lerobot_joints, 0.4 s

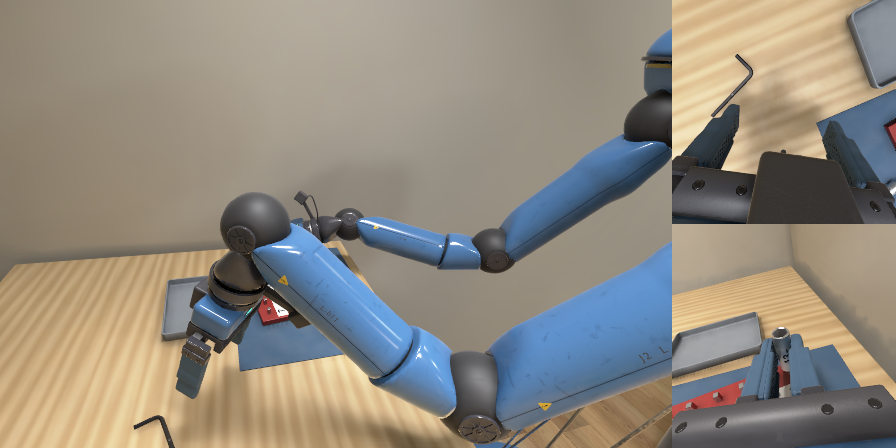R joints -11 30 68 -138 31 -43, 786 0 60, 82 51 -26, 53 -85 0, 17. L joints 10 33 96 0 -111 -5, 637 314 78, 29 5 -96, 9 -100 -3, 94. Torso joints 545. Camera 363 608 470, 32 -85 -42, -92 -39 8
{"right_j1.pos": -11.0, "right_j2.pos": 30.0, "right_j3.pos": 68.0, "right_j4.pos": -138.1, "right_j5.pos": 31.2, "right_j6.pos": -43.2, "right_grip.pos": 18, "left_j1.pos": 10.0, "left_j2.pos": 32.9, "left_j3.pos": 95.7, "left_j4.pos": 0.0, "left_j5.pos": -111.4, "left_j6.pos": -4.9, "left_grip.pos": 100, "t1.pos": 545.4}

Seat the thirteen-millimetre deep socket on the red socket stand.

{"right_j1.pos": -11.0, "right_j2.pos": 30.1, "right_j3.pos": 67.2, "right_j4.pos": -136.6, "right_j5.pos": 30.3, "right_j6.pos": -44.6, "right_grip.pos": 0, "left_j1.pos": 10.0, "left_j2.pos": 32.9, "left_j3.pos": 95.7, "left_j4.pos": 0.0, "left_j5.pos": -111.4, "left_j6.pos": -4.9, "left_grip.pos": 100, "t1.pos": 545.4}
